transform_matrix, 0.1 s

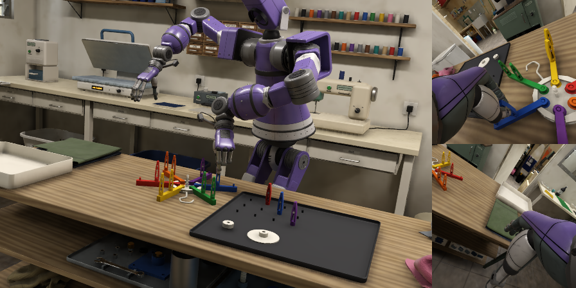R 371 -389 221, 0 0 -100, 95 30 0, 96, tips 15 -12 123, 21 106 124, 4 106 125, -13 107 122. L 445 225 72, 2 3 -100, -53 -85 -4, 0, tips 14 -37 124, 16 -57 125, 7 -45 63, -10 -38 59. Base. Camera 1404 1348 489, -63 -75 -22, -78 62 9
right matrix: -0.297 0.955 -0.001 0.371 0.955 0.297 -0.002 -0.389 -0.001 -0.002 -1.000 0.221; gripper: 0.096; thumb: 0.015 -0.012 0.123; index: 0.021 0.106 0.124; middle: 0.004 0.106 0.125; ring: -0.013 0.107 0.122
left matrix: 0.850 -0.526 0.022 0.445 -0.527 -0.849 0.032 0.225 0.002 -0.038 -0.999 0.072; gripper: 0.000; thumb: 0.014 -0.037 0.124; index: 0.016 -0.057 0.125; middle: 0.007 -0.045 0.063; ring: -0.010 -0.038 0.059
base: 0.000 0.000 0.000

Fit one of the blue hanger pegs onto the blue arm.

right matrix: -0.297 0.955 0.000 0.371 0.955 0.297 -0.004 -0.389 -0.004 -0.001 -1.000 0.222
left matrix: 0.850 -0.526 0.021 0.444 -0.527 -0.850 0.032 0.226 0.001 -0.038 -0.999 0.077; thumb: 0.019 -0.068 0.109; index: 0.022 -0.027 0.109; ring: -0.010 -0.039 0.058
